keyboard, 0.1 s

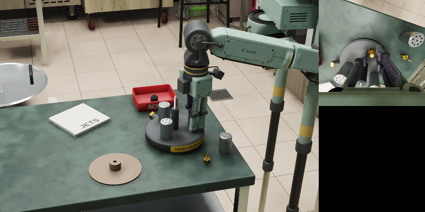R 97 748 1243, 0 100 0, 48 0 -87, 21. Base. Camera 803, 0 49 87, 100 0 0

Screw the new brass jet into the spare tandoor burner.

> e2 x9
